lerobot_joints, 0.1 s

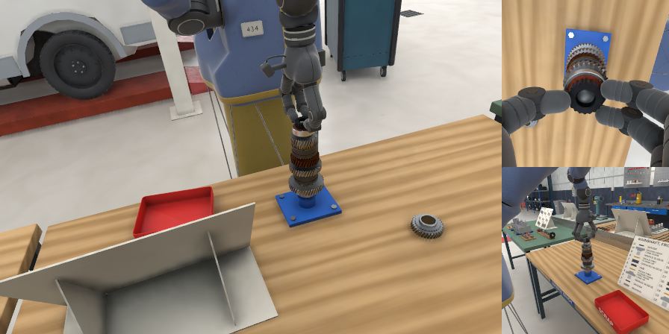R joints 133 24 -122 123 -59 26 3, 609 -55 250, 1 0 -100, -100 -5 -1, 27, tips 0 -27 158, 15 24 160, -15 22 160. Torso joints 610. Base. Camera 1253 -279 631, -81 11 -58, 23 96 -13
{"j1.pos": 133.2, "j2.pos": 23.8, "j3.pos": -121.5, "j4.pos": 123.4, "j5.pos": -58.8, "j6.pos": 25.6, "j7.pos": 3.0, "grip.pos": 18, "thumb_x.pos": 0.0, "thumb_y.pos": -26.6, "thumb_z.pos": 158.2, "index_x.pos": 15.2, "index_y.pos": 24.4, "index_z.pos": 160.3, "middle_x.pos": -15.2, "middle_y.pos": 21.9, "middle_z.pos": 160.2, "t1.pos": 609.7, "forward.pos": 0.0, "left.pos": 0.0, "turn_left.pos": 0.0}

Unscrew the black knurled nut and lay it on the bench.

{"j1.pos": 134.5, "j2.pos": 23.1, "j3.pos": -123.5, "j4.pos": 123.3, "j5.pos": -56.9, "j6.pos": 26.2, "j7.pos": -21.5, "grip.pos": 8, "thumb_x.pos": 0.0, "thumb_y.pos": -12.6, "thumb_z.pos": 152.2, "index_x.pos": 15.2, "index_y.pos": 9.8, "index_z.pos": 153.7, "middle_x.pos": -15.2, "middle_y.pos": 10.2, "middle_z.pos": 154.5, "t1.pos": 609.5, "forward.pos": 0.1, "left.pos": -0.1, "turn_left.pos": 0.0}
